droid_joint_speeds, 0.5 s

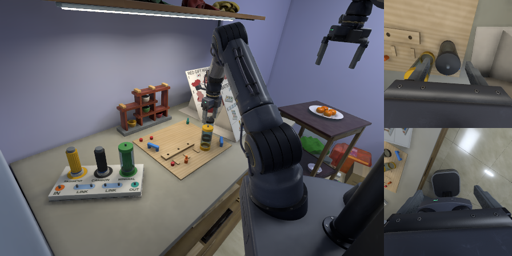R joints -40 26 -10 62 -13 102 30, 441 -64 486, 0 0 -100, 0 -100 0, 110. L joints 14 43 -3 77 -20 55 51, 545 365 138, 1 0 -100, 83 -55 1, 76. Torso joints 573. Base. Camera -374 374 603, 86 7 -50, 13 -99 8

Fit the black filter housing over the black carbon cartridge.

[0.00, 0.00, 0.00, 0.00, 0.00, 0.00, 0.00, 0.00, 0.02, 0.07, -0.01, 0.01, 0.00, -0.09, 0.00, 0.31, 0.000, 0.000, 0.000, 0.000]
